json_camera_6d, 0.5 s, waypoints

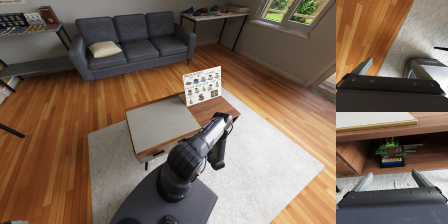R 251 277 942, -34 -29 89, 92 -30 25, 110. L -626 493 428, 0 64 77, 66 -58 48, 110. Base. Head -49 50. Camera 1242, 0 -64 -77
{"right": {"position": [0.251, 0.277, 0.942], "rotation": [-0.196, -0.907, -0.374, 0.919, -0.302, 0.253], "gripper": 0.110}, "left": {"position": [-0.626, 0.493, 0.428], "rotation": [-0.749, -0.509, 0.424, 0.662, -0.577, 0.478], "gripper": 0.110}, "base": [0.000, 0.000, 0.000], "head": [-0.847, 0.878]}

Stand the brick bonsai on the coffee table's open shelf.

{"done": true}
